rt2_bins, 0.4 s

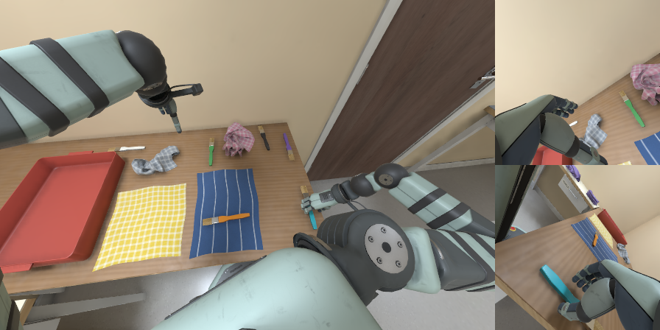R 189 -357 28, 1 0 -100, 42 91 1, 39, tips 13 14 105, 17 65 106, 3 66 106, -10 66 103. L 561 -29 316, 0 0 -100, -100 0 0, 81, tips 13 10 103, 18 -89 104, 3 -89 105, -11 -90 102. Base. Head -28 55. Camera 116 -36 640, 50 -27 -82, -47 -88 0

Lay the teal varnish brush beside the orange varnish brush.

0 129 129 128 128 128 128 129 128 128 128 128 128 128 128 128 128 128 128 128 128 128 128 128 128 128 0 128 128 128 128 128 128 128 128 128 128 128 128 128 128 128 128 128
